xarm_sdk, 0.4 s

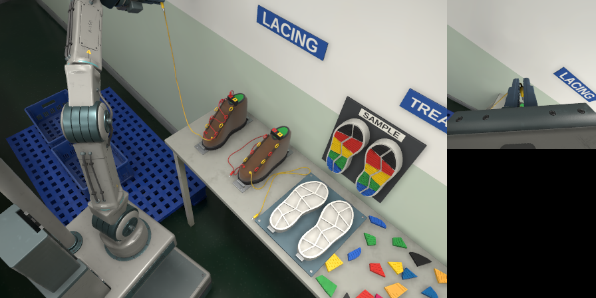R 560 189 530, 88 -18 -44, 14 -79 60, 7. Camera -97 -545 1034, 49 36 -79, 59 -80 0
arm.set_servo_cartesian([560.5, 188.8, 529.6, 126.3, -41.7, 52.5])
arm.set_gripper_position(50)

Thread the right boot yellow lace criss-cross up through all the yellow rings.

arm.set_servo_cartesian([556.3, 167.2, 411.5, 130.3, -21.5, 56.9])
arm.set_gripper_position(0)
